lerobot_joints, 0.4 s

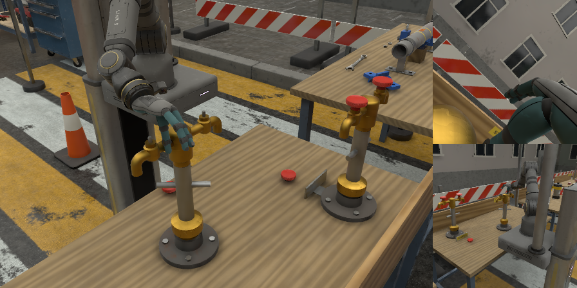R joints 44 30 -5 94 -75 -37 59, 545 -343 343, 53 -10 -84, 83 -15 54, 81, tips 15 -8 104, 18 89 104, 4 90 106. Torso joints 583. Base. Camera 1018 -743 727, -58 62 -53, 74 67 -3
{"j1.pos": 43.6, "j2.pos": 30.5, "j3.pos": -4.8, "j4.pos": 94.3, "j5.pos": -74.9, "j6.pos": -37.4, "j7.pos": 59.1, "grip.pos": 100, "thumb_x.pos": 14.7, "thumb_y.pos": -8.2, "thumb_z.pos": 104.1, "index_x.pos": 18.0, "index_y.pos": 88.8, "index_z.pos": 104.4, "middle_x.pos": 3.6, "middle_y.pos": 90.0, "middle_z.pos": 105.6, "t1.pos": 583.3, "forward.pos": 0.0, "left.pos": 0.0, "turn_left.pos": 0.0}

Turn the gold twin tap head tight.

{"j1.pos": 45.0, "j2.pos": 17.1, "j3.pos": -5.7, "j4.pos": 114.5, "j5.pos": -69.6, "j6.pos": -41.1, "j7.pos": 49.3, "grip.pos": 100, "thumb_x.pos": 11.4, "thumb_y.pos": -10.1, "thumb_z.pos": 103.0, "index_x.pos": 17.9, "index_y.pos": 89.0, "index_z.pos": 104.4, "middle_x.pos": 3.6, "middle_y.pos": 90.2, "middle_z.pos": 105.6, "t1.pos": 583.3, "forward.pos": 0.1, "left.pos": -0.1, "turn_left.pos": 0.0}
